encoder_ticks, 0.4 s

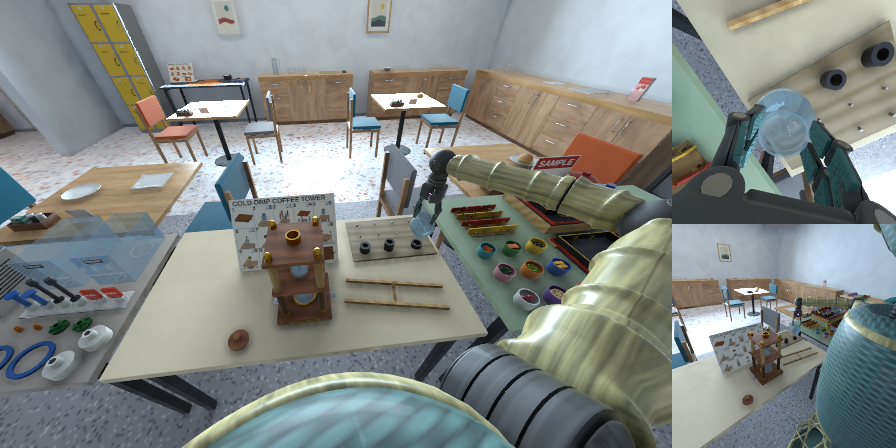R joints 147 86 27 99 -89 -83 -103, 600 -702 193, 0 0 -100, 91 41 0, 58. Torso joints 637. Base. Head -27 41. Camera 126 -61 775, 67 -33 -66, -45 -89 -1
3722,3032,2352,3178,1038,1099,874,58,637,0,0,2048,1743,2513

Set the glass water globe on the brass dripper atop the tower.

3726,3031,2354,3182,1039,1092,879,49,637,0,0,2048,1743,2513
